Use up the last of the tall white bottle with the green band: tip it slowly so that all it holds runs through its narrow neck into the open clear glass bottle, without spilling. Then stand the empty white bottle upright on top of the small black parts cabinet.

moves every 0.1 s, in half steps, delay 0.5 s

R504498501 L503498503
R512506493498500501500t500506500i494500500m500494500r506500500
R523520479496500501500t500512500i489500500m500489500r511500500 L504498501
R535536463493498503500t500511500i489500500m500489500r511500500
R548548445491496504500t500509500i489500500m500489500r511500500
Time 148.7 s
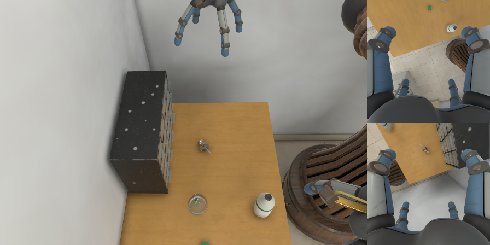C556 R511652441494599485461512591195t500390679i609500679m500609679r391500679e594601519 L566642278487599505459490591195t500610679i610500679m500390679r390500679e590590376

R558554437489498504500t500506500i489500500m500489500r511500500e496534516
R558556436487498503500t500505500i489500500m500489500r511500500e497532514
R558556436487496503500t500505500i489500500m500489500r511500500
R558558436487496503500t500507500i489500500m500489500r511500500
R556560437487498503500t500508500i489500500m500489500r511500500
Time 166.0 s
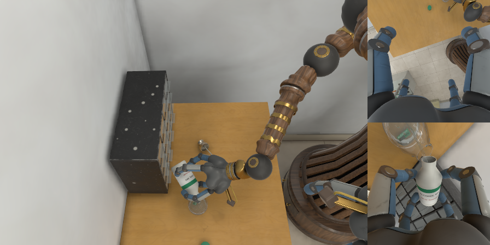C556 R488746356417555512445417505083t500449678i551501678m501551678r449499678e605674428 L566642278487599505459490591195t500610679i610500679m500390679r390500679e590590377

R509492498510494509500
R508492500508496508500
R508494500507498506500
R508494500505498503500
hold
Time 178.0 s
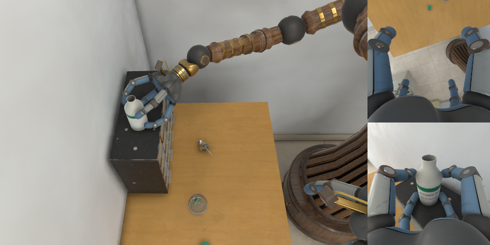C556 R449689391426525437467568565086t500446679i553502679m503552678r448497678e594686483 L566642278487599505459490591195t500610679i610500679m500390679r390500679e589590376

R514494509t500492500i508499500m499508500r492501500
R525490518t500497500i503499500m499503500r497501500
R536484531t500494500i507499500m500507500r494501500
R548476540500500500500t500498500i503500500m500503500r497501500e517528543
R557472546503500497500t500492500i508500500m500509500r491500500
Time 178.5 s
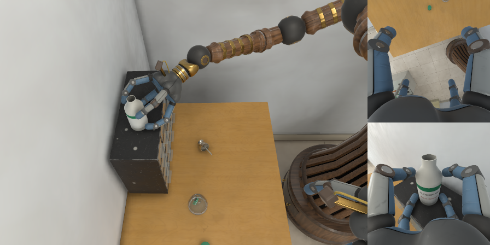C556 R449689391426525437467568565095t500443678i557501678m502557679r443499678e594686483 L566642278487599505459490591195t500610679i610500679m500390679r390500679e589590376

R559466547506498493500t500498500i502500500m500502500r497500500
R559458547509498486500t500493500i507500500m500507500r493500500
R559454547515498481500t500498500i503500500m500502500r498500500
R557448546518498477500t500492500i508500500m500508500r492500500e482458541
R554450543518498475500t500498500i502500500m500502500r498500500e475446535
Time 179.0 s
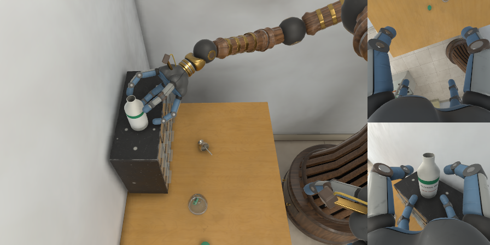C556 R456686397426525438468568566109t500435679i564500679m500564679r436500678e598693491 L566642278487599505459490591195t500610679i610500679m500390679r390500679e589590376

R541458534515500481500t500493500i507500500m500507500r493500500e478450524
R528472523511500486500t500494500i506500500m500506500r494500500
R514486511i506500500
hold
hold
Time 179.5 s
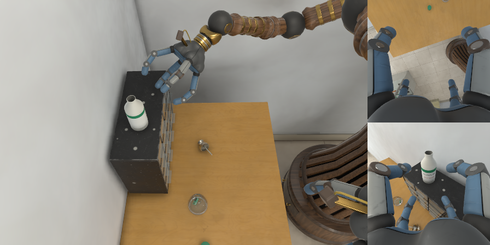C556 R472676410430541441477565573123t500428679i571500679m500571679r429500679e600693503 L566642278487599505459490591195t500610679i610500679m500390679r390500679e589590376

hold
hold
hold
hold
R502498499
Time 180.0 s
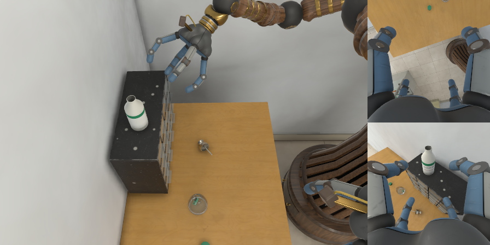C556 R478670416435553445483560578138t500421679i579500679m500579679r421500679e597686507 L566642278487599505459490591195t500610679i610500679m500390679r390500679e589590376

hold
hold
hold
hold
hold
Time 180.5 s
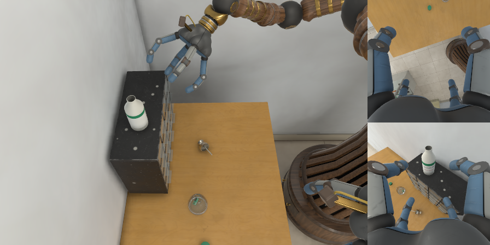C556 R478670416435553445483560578139t500420679i579500679m500579679r421500679e597686507 L566642278487599505459490591195t500610679i610500679m500390679r390500679e589590376

hold
hold
hold
hold
hold
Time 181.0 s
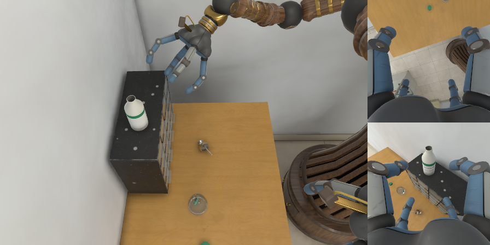C556 R478671415435553445483560578139t500420679i579500679m500579679r421500679e597686507 L566642278487599505459490591195t500610679i610500679m500390679r390500679e589590376

hold
hold
hold
hold
hold
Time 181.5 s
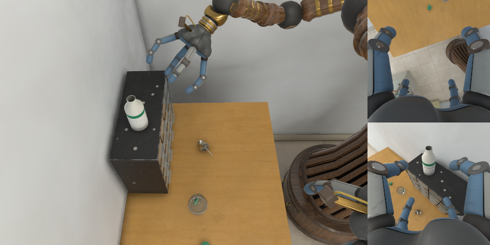C556 R478671415435553445483560578139t500420679i579500679m500579679r421500679e597686507 L566642278487599505459490591195t500610679i610500679m500390679r390500679e589590376

hold
hold
hold
hold
hold
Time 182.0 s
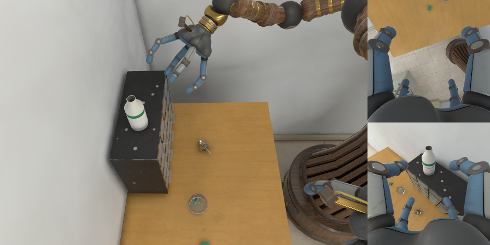C556 R478671415435553445483560578139t500420679i579500679m500579679r421500679e597686507 L566642278487599505459490591195t500610679i610500679m500390679r390500679e589590376

hold
hold
hold
hold
hold
